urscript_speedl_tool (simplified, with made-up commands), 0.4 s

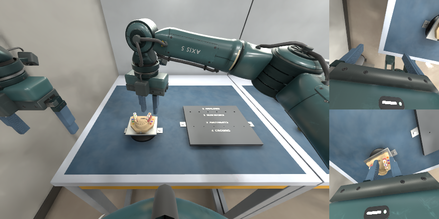R -49 261 315, -1 100 -1, 96 0 -29, 30. L -276 222 197, 0 100 0, 100 0 0, 110. Base. Head 0 40. Camera 346, 0 64 77, 100 0 0

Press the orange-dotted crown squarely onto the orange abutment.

right: speedl(in_tool([0.011, 0.044, -0.146, 0.00, 0.00, -0.17]), a=5)
right: rq_move(162)
left: speedl(in_tool([0.000, 0.000, 0.000, 0.00, 0.00, 0.00]), a=5)
left: rq_move(0)
set_base([0.000, 0.000, 0.000])
set_head([0.00, 0.00])
